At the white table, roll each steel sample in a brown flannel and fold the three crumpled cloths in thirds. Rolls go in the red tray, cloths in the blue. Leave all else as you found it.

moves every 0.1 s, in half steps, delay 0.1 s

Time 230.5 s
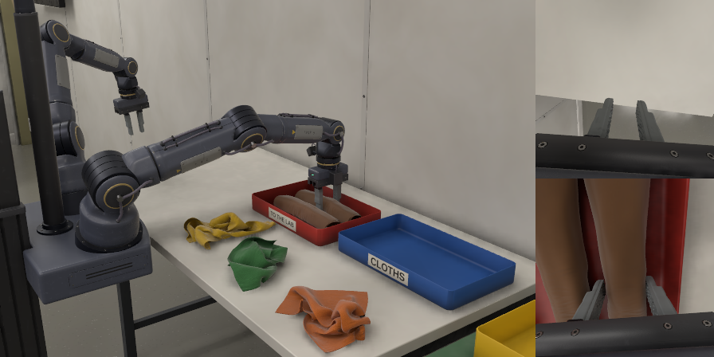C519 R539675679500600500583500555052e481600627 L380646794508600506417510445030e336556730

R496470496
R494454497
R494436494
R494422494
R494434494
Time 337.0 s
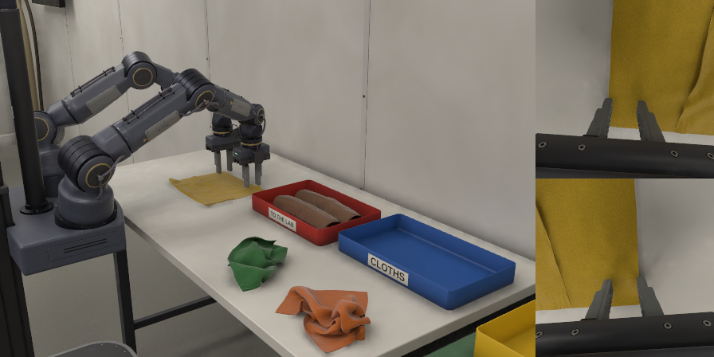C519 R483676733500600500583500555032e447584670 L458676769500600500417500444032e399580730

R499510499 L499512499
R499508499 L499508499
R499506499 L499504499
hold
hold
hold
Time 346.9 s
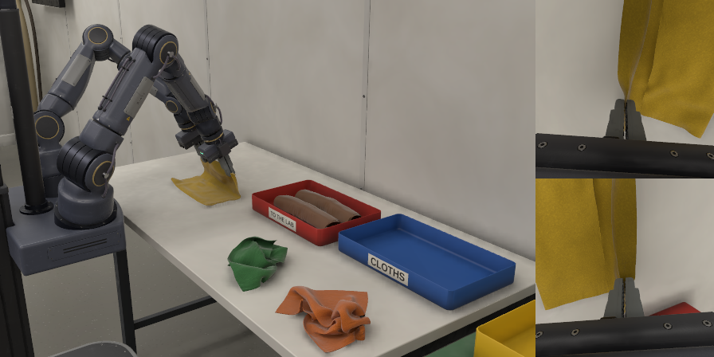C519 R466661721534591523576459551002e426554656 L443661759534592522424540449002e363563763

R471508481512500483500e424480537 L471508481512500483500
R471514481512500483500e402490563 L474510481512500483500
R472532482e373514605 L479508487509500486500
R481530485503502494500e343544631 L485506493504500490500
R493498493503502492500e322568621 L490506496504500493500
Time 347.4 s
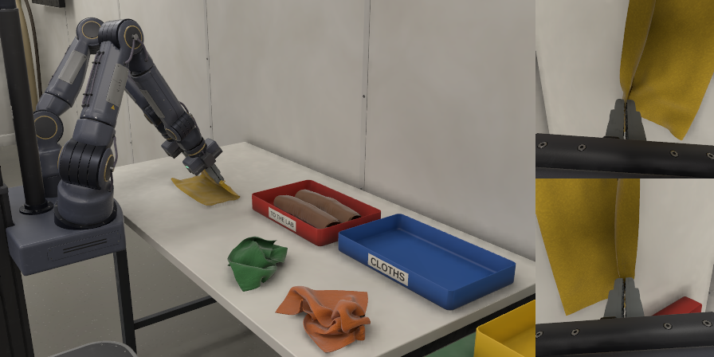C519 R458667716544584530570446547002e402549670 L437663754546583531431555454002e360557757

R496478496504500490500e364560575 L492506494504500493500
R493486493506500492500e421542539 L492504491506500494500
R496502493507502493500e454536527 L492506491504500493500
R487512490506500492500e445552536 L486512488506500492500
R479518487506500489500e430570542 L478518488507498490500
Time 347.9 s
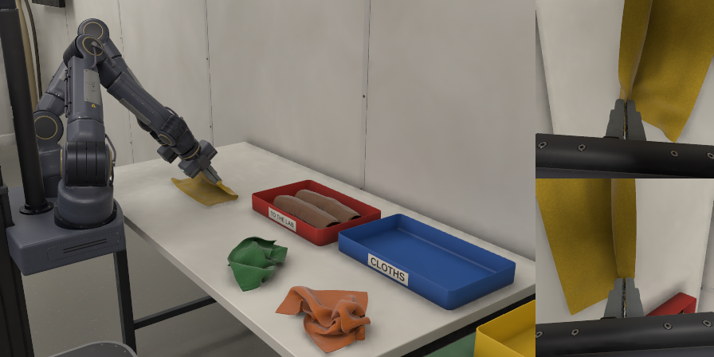C519 R457665715550580534566439544002e372563689 L434665753551579534434561456002e361558758

R476522484507500487500e425584544 L475522485509500489500
R479526484507500487500e433590537 L478526485507500487500
R482530484509500489500 L481530485507500487500
R483530485509500489500 L483530485509500489500
R487520490506500492500 L489520491
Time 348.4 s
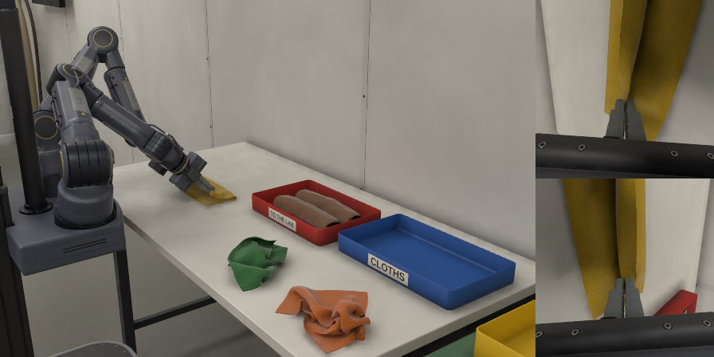C519 R451672712558572539559430540002e355583698 L429672750558572539441570460002e367565762

hold
L499498499
hold
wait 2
R503498497 L500498497
hold
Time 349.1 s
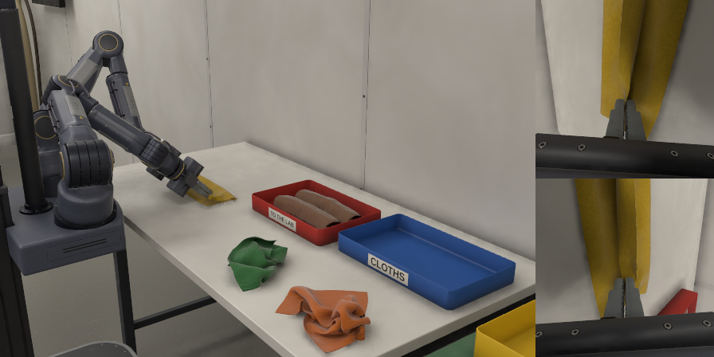C519 R450674711560569540557428539002e350591700 L428674749559570540442571461002e370568763

hold
L500498497
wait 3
R500496497500500500522 L500494500499500499522
R500494497 L500492500
hold
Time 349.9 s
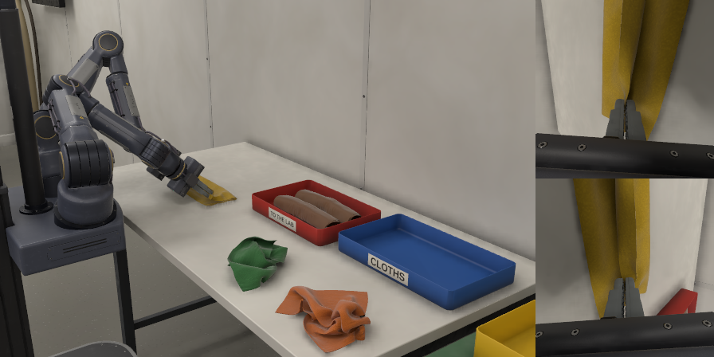C519 R451674711560569540558428539002e350591700 L428674749559570540442571461002e370568763

R497498497 L499498496
R492498494 L493498493
R486496488 L485496487
R478492483 L476492484e500490489
R472490480 L472490480e499488487
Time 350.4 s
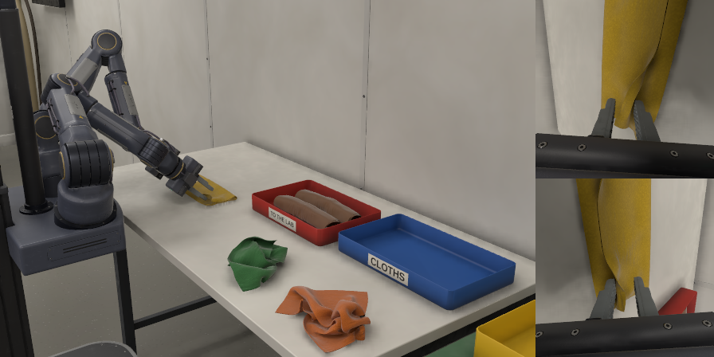C519 R449673710560569540558428539024e349590699 L427673748560570539442571461024e369567762

R475488482 L475488482
R479488487500500503516 L482486487500500503516
R487484493491500514500 L489484494494500514500
R496482496484500524500 L497480497487500524500
R503478500485500525500e600366446 L503476500484500524500
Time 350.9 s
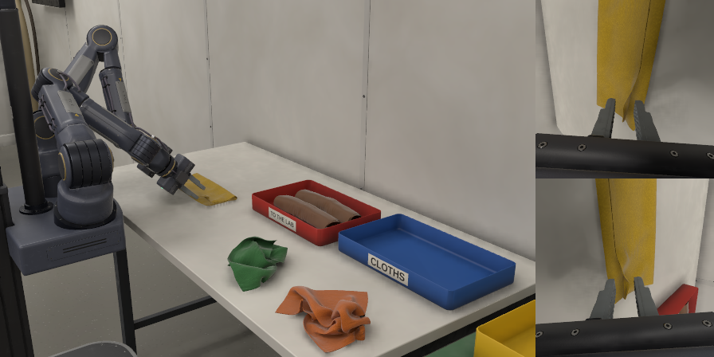C519 R443670707557573538560431541024e347582694 L421670745557573538439568460026e366562759

R504482499487500521500e596392441 L506478500485500519500
R503480500485500519500e606400429 L504478502487500518500
R508478506490500515500e598420431 L507480502488500517500
R508480509493498513500e563456456 L506486500491500514500
R506486503493498513500e529484484 L504490502491500514500
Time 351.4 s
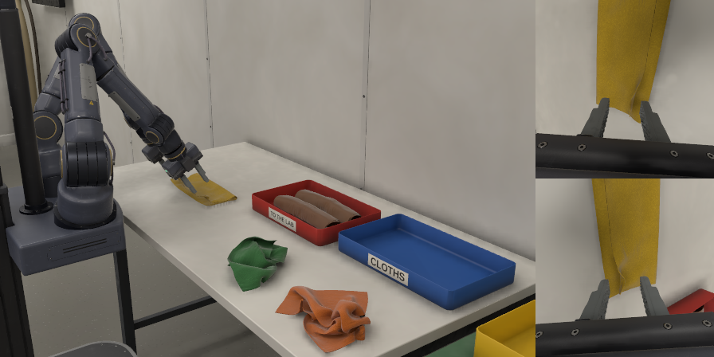C519 R445665707542586528572449548040e373553678 L423664746542586528428551452040e356553754

R504490499490500513500e498506510 L503490503491500514500
R506492497490502513500e480522528 L504490502491498514500
R508492503491510517500e469540546 L507492504488490514500
R514494509492520521500 L511494509484480515500
R521494513492526524500 L517494512483474517500
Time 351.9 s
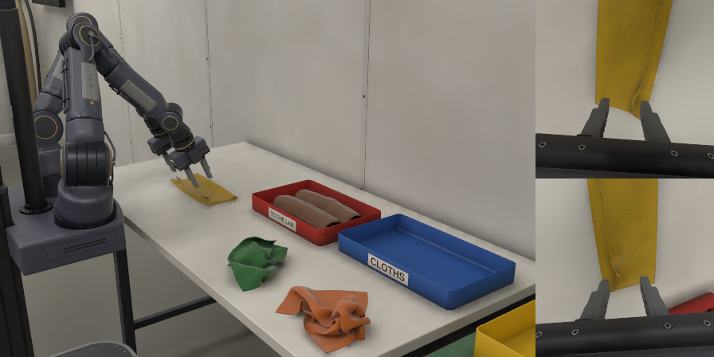C519 R447662708531593521578462549040e373555680 L424662747531593521424537446040e354554756

R522496512491526522500 L520496512483474517500
R522496512491526522500 L520496509481474515500
R520496512492526524500 L517496509481474515500
R514498506492526524500 L511496506483474517500
R508498503494528522500 L507498502483474517500
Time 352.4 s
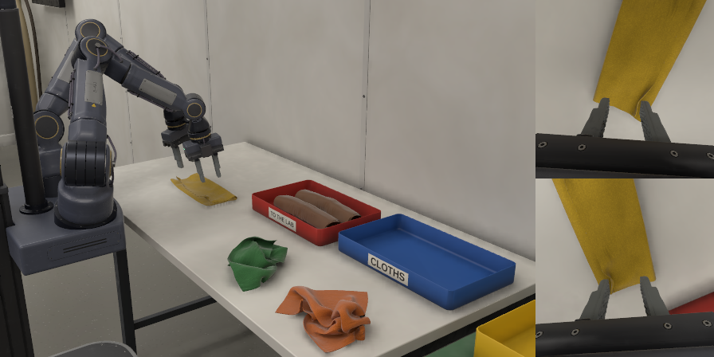C519 R452661712514599508594484531040e377565692 L429661750513599510436516425040e359559761

R503498500497530514500 L503498500488470511500
R500498500498532507500 L500498500496466504500
R500498497500536503500 L497498500499464501500
R502500496501536501500 L497498500497464500500
R502500496501536501500 L497498500499464499500
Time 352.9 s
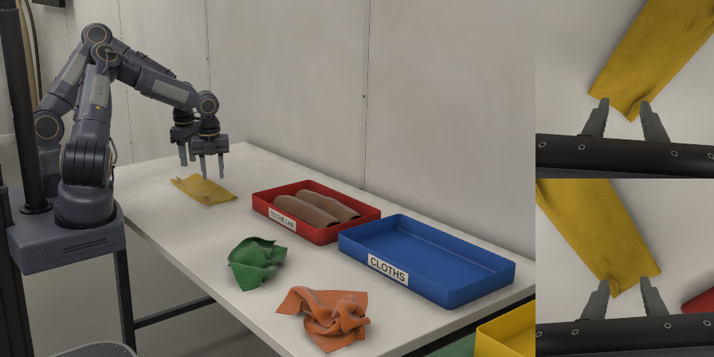C519 R454661713504600502600496504040e382570696 L430661751503600503459504409040e362562762

R502500493500536500500 L496500501500464500500
R503498492500536500500 L496500504499464501500
R503500492500534503500 L496498504499464501500
R504500493500534503500 L496498504499464501500
R504500490501536501500 L496500504500466500500
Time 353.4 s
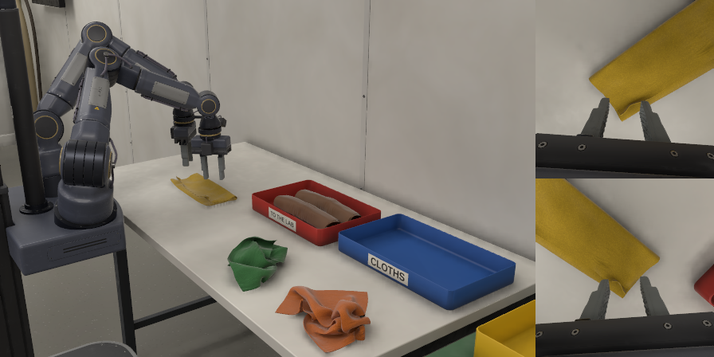C519 R455661712503600501596497471040e381573698 L429661752502600502490502400040e363561760

R504500490500536500500 L494500506500464500500
R503500489499536501500 L494500506499464501500
R506500489500536503500 L494500506499464501500
R506500489501536501500 L494500506499466501500
R507502487501536501500 L493500507500466500500
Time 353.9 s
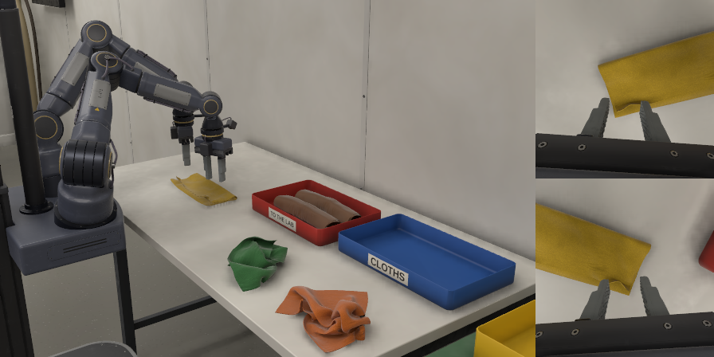C519 R456662710502600500581498442040e382576700 L428661754500600501523501403040e363559758

R505502487500536500500 L493502507499464499500
R506502486499534501500 L493502507497464500500
R505502487500534503500 L493502507499466501500
R504500490501524501500 L494500506500476500500
hold
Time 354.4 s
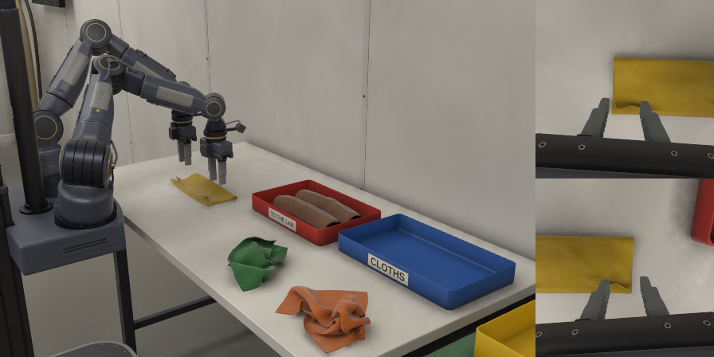C519 R458662707500600499559499419040e383579701 L427662756500600500552500415040e363558757

hold
R499500499
hold
hold
R500520500501500501500 L499522501
R500542503503500503500 L500542506496500498500
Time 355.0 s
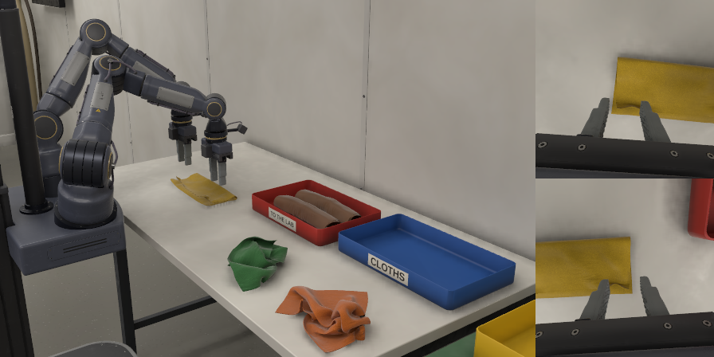C519 R458663706500600500555500417040e383579702 L426662756500600500556500417040e362558757

R500550506506500503500 L500550508
R500542506506500503500 L501542507496502496500
R499534501504500502500 L501536501496502496500
R499528501504500502500 L500530500
R499522501 L499522499499500499500
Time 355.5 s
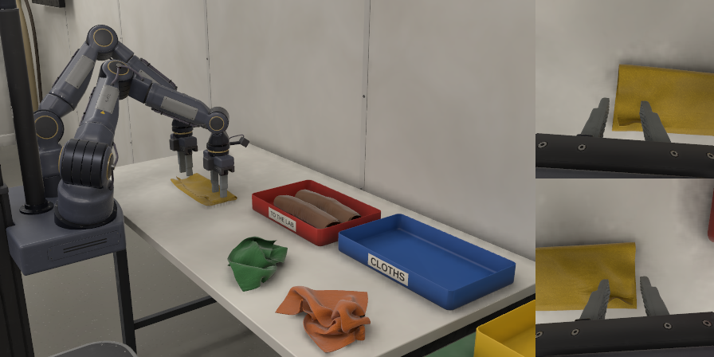C519 R458673708498600503555504417040e388583703 L427673758502600496555496417040e366563761

R500518500501500501500 L499518499
R499514499 L499514499
R499510499 L500510497
hold
L499502499
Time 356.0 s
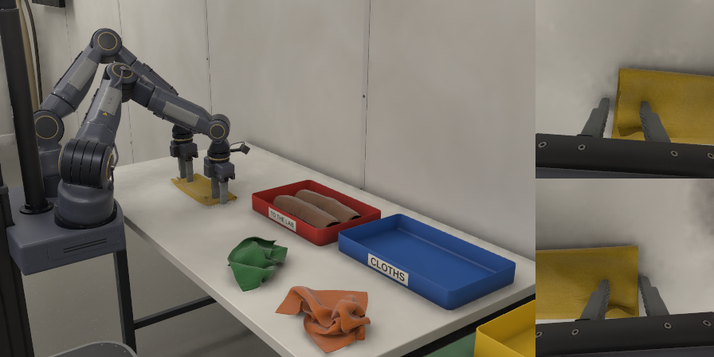C519 R458678708497600504555505417040e390585704 L427678758503600495555495417040e368566762

hold
hold
R499502499500500500497 L499502499500500500497
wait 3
R499502499500500500497
hold
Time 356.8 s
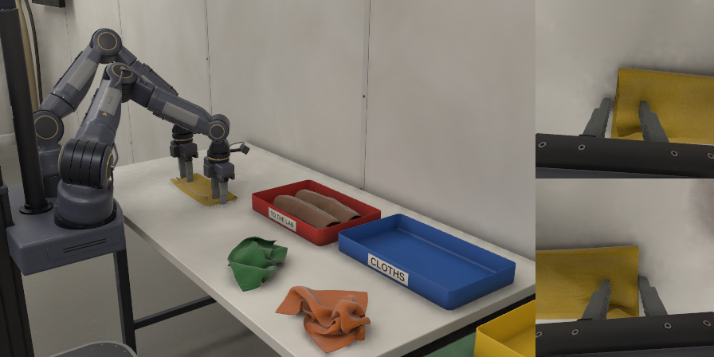C519 R458678708497600504555505417037e390585704 L427678758503600496555495417037e368566762

hold
hold
R499502499500500500497 L500502497500500500497
hold
R497502500501500501497 L502502493
R496502501 L503502492499500499500
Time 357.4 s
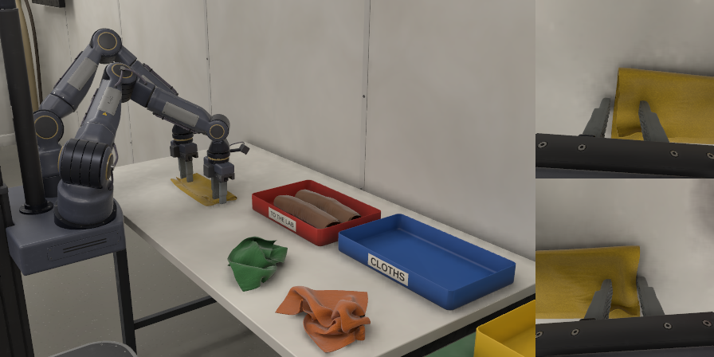C519 R458678708497600505555506417033e390585704 L427678758503600496555495417037e368566762

R497502503501500501497 L502502493497500500497
R496502504 L503502492
R496502504503500500497 L503502492497500497497
R496502504 L504502490497500497500
R494502503503500503497 L504502490496500498497
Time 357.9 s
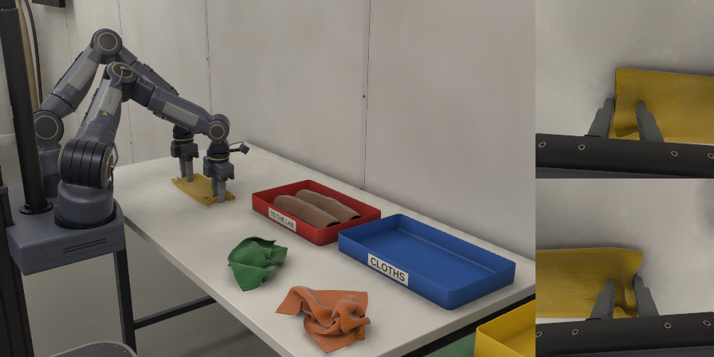C519 R457678710496600506555507417024e390584704 L427678757504600494555493417030e368566762

R496502504503500503500 L505502487496500498500
R496502504506500503497 L505502487494502497497
R494502506507500504500 L506502486493502496500
R494502506506500503497 L505502487493500496497
R493502507503500503500 L505502487
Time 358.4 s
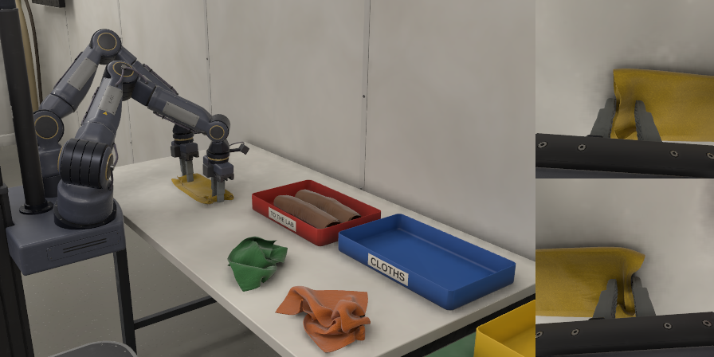C519 R457678710494599509555511417019e391583703 L428678756505600491555490417026e367567763

R494502506501500501497 L504502490497500497497
hold
R496502501501500501497 L502502493499502499497
hold
R497502500501500501497 L500502494499500499497
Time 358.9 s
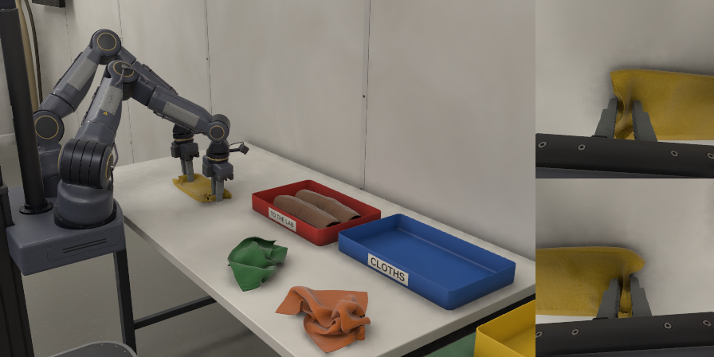C519 R456678711493599510555512417014e391583703 L429678755507599490555488417019e367567763

hold
R499502499500500500497 L499502496497500500497
hold
R500502497500500500497 L500502497500500500497
hold
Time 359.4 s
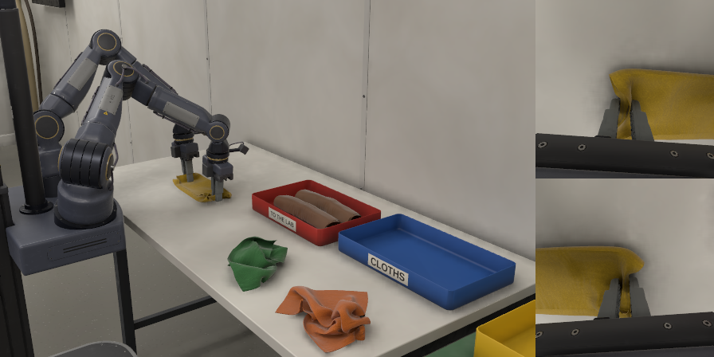C519 R456678712493599510555512417012e391583703 L429678755507599489555487417014e367567764

L500502497500500500497
hold
R499494499499500499500 L500492497501500501497
R499482499496500496500 L500480497506500503500
R499472499493500496497 L499472499507500504500
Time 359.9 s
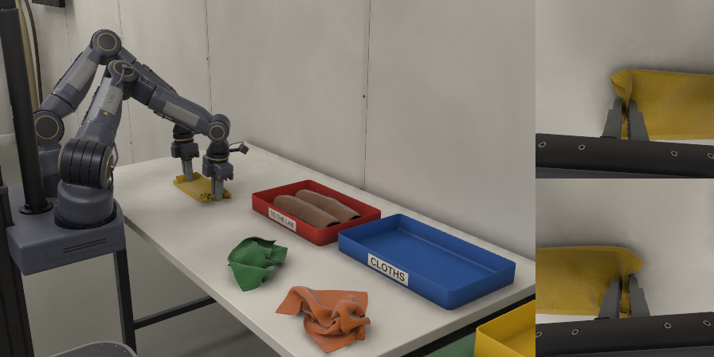C519 R456678712493599510555512418010e391583703 L429678755506599490555488417007e367567763

R500468497492500494500 L497468497508500506500
R500468497492500494500 L499468499508500506500
R499470499493500496500 L501468499507500504500
R499470499493500496500 L500468500507500504500
R499470499493500496500 L499470499508500506500
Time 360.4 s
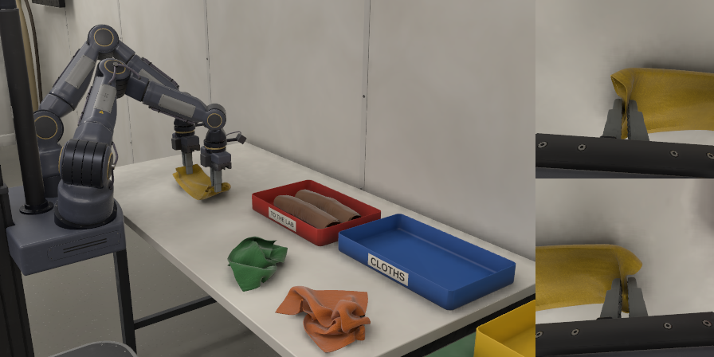C519 R456670712497600503556504417008e385581703 L429670755502600496555496417007e367562759

R500478497494500497500 L499478499
R500488497 Le499500501
hold
hold
hold
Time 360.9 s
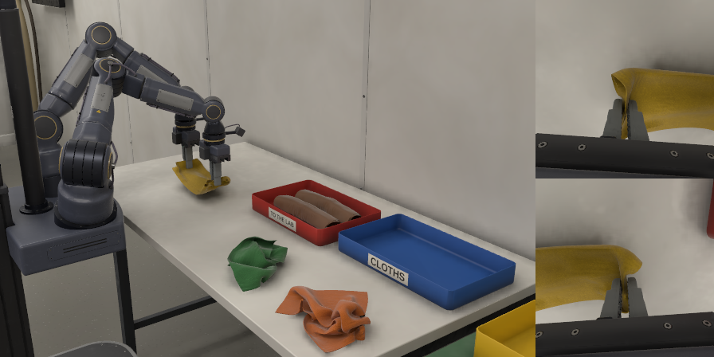C519 R456666712500600500556500417008e382581703 L429666755500600500555500417007e366561757

hold
R508472500 L506470497
R518444502 L513442499
R525432501 L520430498
R527440499 L523440495
R531448498 L527448494
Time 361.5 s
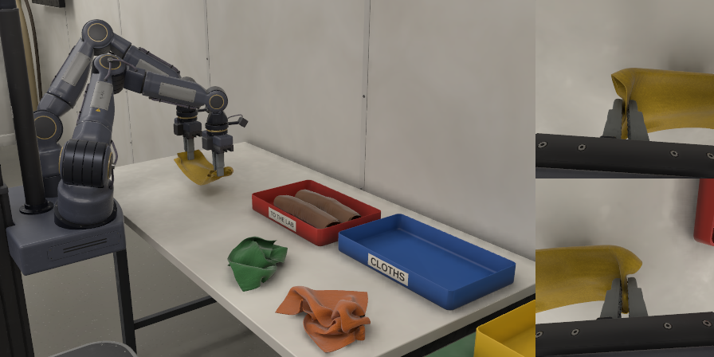C519 R459657712500600500556500417008e384577701 L431657755500600500555500417007e364558756

R533458496 L530458494
R536470494 L531472492
R538478491 L534478489
R543480487 L540480487
R544482483 L543482484
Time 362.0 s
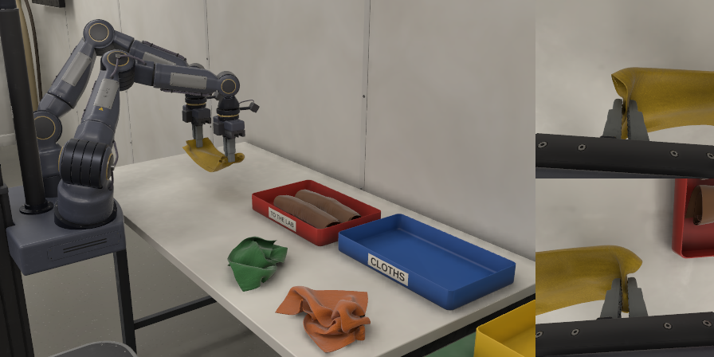C519 R468647712499600500556500417008e392575699 L440647753499600499555500417007e367558753

R550484480 L549484478
R553486477 L553486477
R556488474 L557488473
R560490470500500497500 L561490472501500499500
R562494466 L563494470
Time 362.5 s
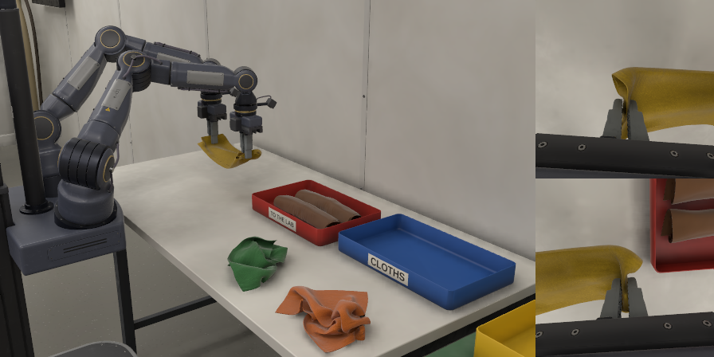C519 R482643707499600500556500417008e405575696 L453643748499600500555500417007e378564749

R560496467 L560496470
R539498480 L539498480
R511498492
hold
hold
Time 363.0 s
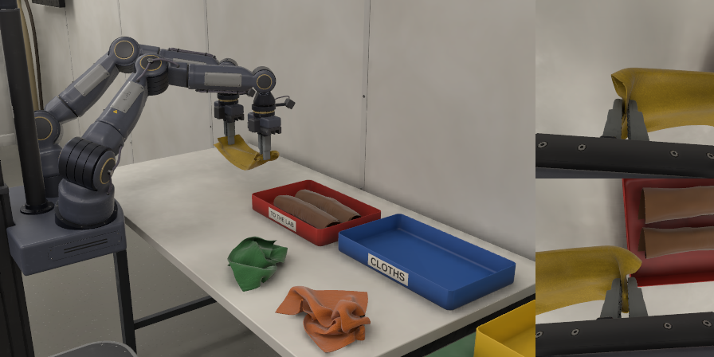C519 R493642701500600500556500417008e415577693 L465642743500600500555500417007e388570743

hold
hold
L499498499 B500498500
B500494500
B500487500
B500479500
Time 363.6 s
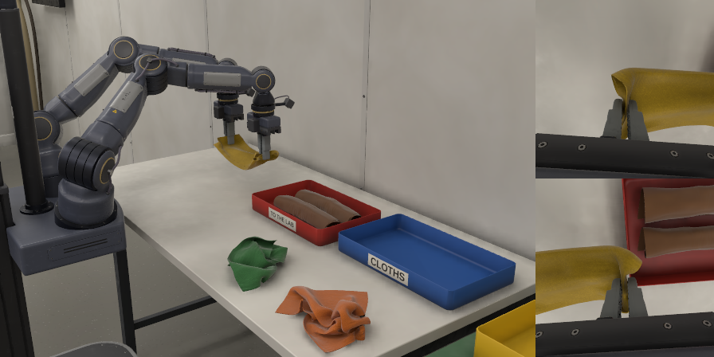C519 R494642700500600499556499417008e415577692 L465642742500600500555500417007e388570743

B500472501
B500465501
B500459500
B500453500
B500447500
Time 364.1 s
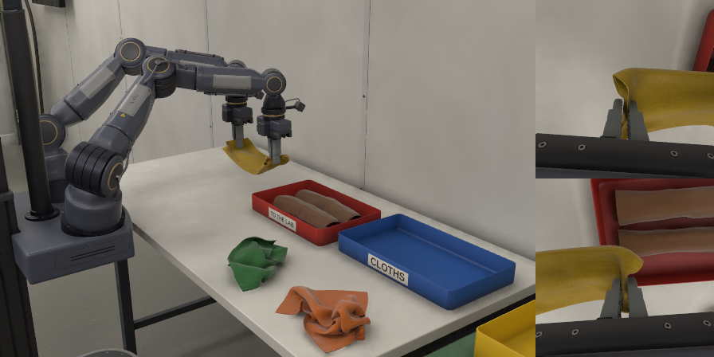C519 R502642688500600499556499417008e424577680 L474642730500600500555500417007e397570730

B500443501
B499438501
B499435501
R499498499 B500430500
B500429500
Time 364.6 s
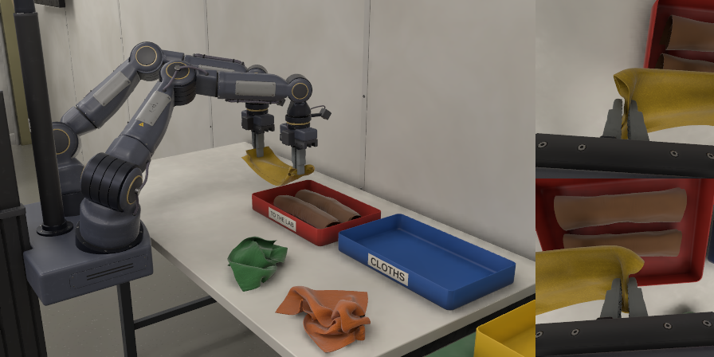C519 R519642662500600499556499417008e441577654 L491642704500600500556500417007e413570704

B500427500
B500426501
B500426501
B500424501
B500427500
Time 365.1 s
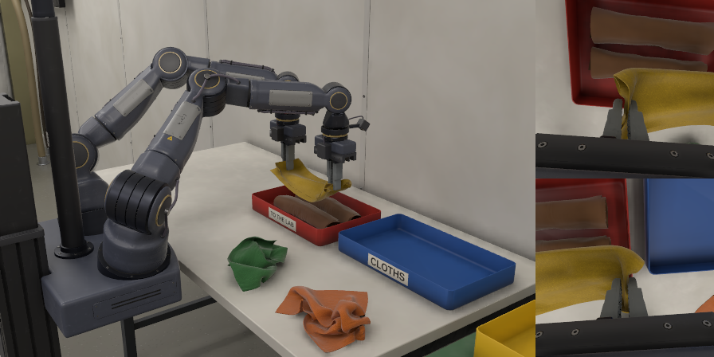C519 R540642630500600500556499417008e462577622 L512642672500600500556500417007e435570672

B499429500
R497498503500500500500 B499429501
B500433501
B500435500
R499498499 B500441500
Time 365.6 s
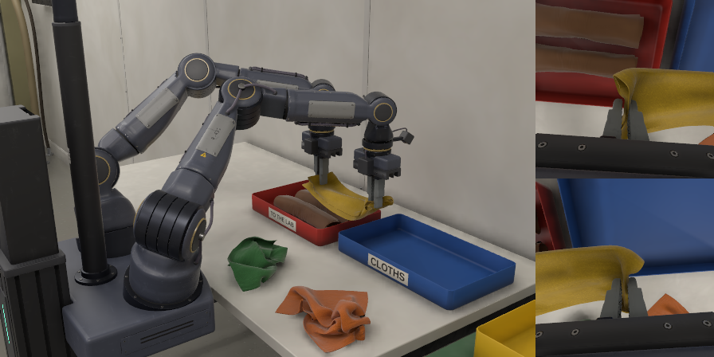C519 R561642599500600500556500417008e483577591 L533642641500600500556500417007e455570641

B500446501
B500451501
B500458500
B500464500
B500470500
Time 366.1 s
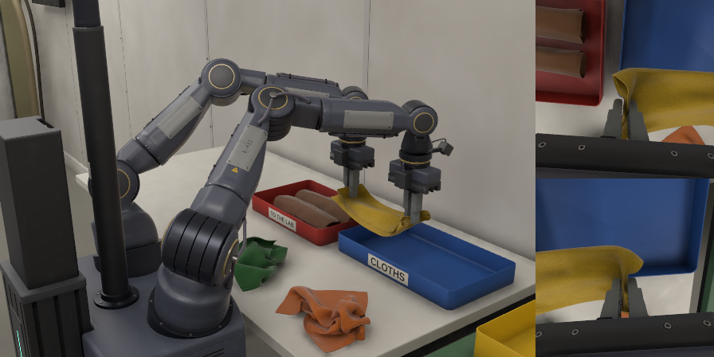C519 R577642577500600500556500417008e499577568 L548642618500600500556500417007e470570619

B500477500
B500484500
B500492500
hold
hold
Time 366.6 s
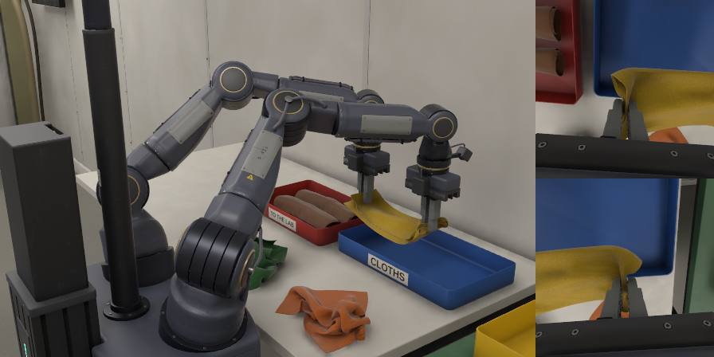C519 R583642568500600500556500417008e505577559 L554642609500600500556500417007e477570609

R520512506 L520512506
R542524509 L544524511
R551534510500502500500 L552536511
R542534509 L545534512
R532536508 L532536511
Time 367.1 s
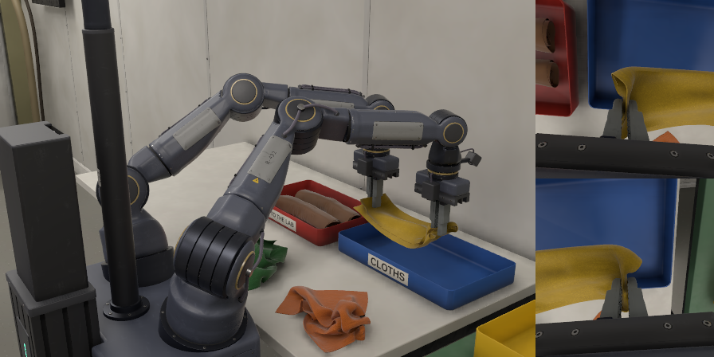C519 R590647570500600499556500417008e512582559 L561647612500600500556500417007e483578608

R521538508 L522536509
R513540505 L514542506501502499500
R507542504 L507544504
R506546503 L503548503
R503550503 L503548503
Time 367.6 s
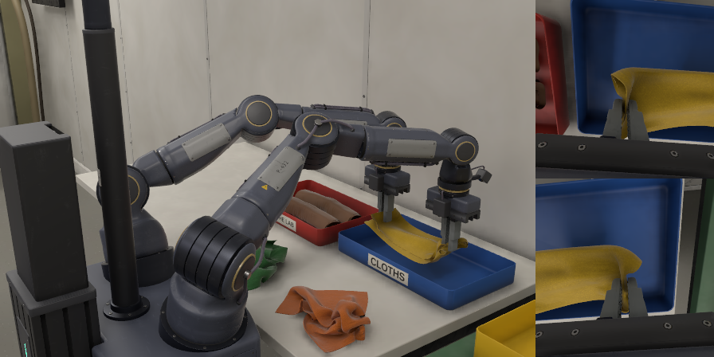C519 R596657571500600500556500417008e518589558 L568658614500600500555500417007e490589606

R501548501 L501548501
R500542500 L500540503
R500534500 L499536501
R499530499 L497530500
R499526499 L496526498
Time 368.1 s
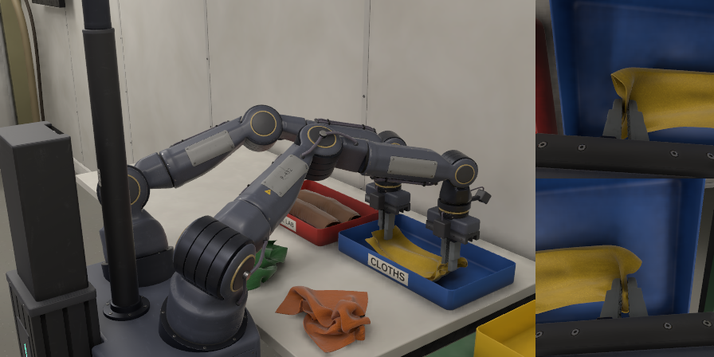C519 R597669572500600500556500417008e520596560 L569669615500600500555500417007e492595607

R497524497 L496524498
R499520499 L497520500
R499516499 L497516500
hold
L497502500
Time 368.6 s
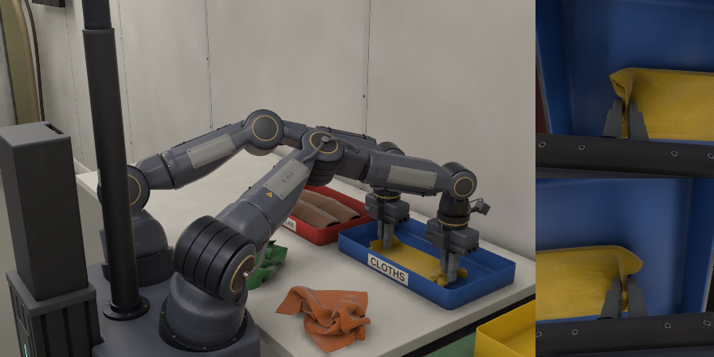C519 R597676572500600500556500417008e521599560 L569676615500600500555500417007e492598607

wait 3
R499500499500500500510 L497498500500500500511
R500500497500500500522 L496498501500500500523
R503500494 L494498506
R504500490500500500536 L491498508500500500537
R505500487 L490498510
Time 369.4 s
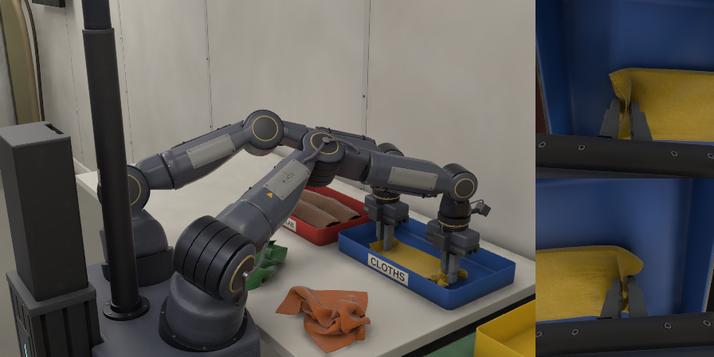C519 R597676571500600500556500417008e521599560 L568676615500600500555500417019e492598608

R505498487 L490498510
R506496489 L491498511
R506496489 L491498511
R503498492 L493498507
R499498496
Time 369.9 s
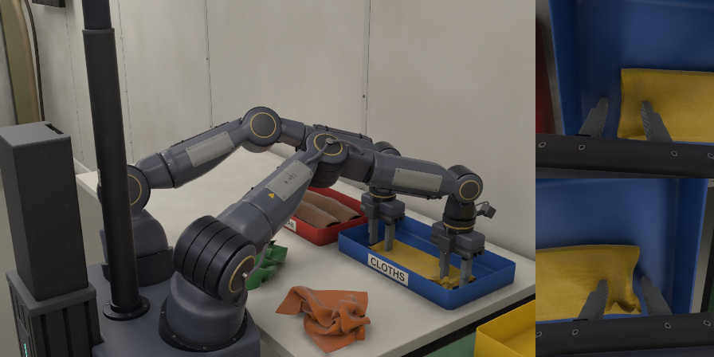C519 R599676569500600500556500417044e523599559 L566676618500600500555500417044e491596610

R497488497 L496488498
R497478497 L496478498
R496464496 L494464497
R494456497 L493456496
R490450496 L490448496
